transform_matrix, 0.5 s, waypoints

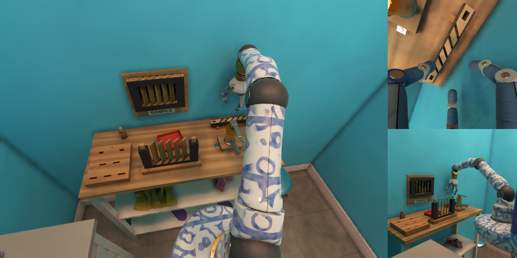R 657 -184 143, 10 -1 -99, 99 -2 10, 62, tips 0 -39 147, 34 19 147, -33 19 146. Base. Camera 18 136 708, 66 -12 -74, -18 -98 0
matrix: 0.016 0.995 0.102 0.657 1.000 -0.015 -0.007 -0.184 -0.006 0.102 -0.995 0.143; gripper: 0.062; thumb: 0.000 -0.039 0.147; index: 0.034 0.019 0.147; middle: -0.033 0.019 0.146
base: 0.000 0.000 0.000

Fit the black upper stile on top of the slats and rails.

matrix: 0.006 0.998 0.055 0.651 1.000 -0.006 -0.007 -0.183 -0.006 0.055 -0.998 0.035; middle: -0.033 0.020 0.146
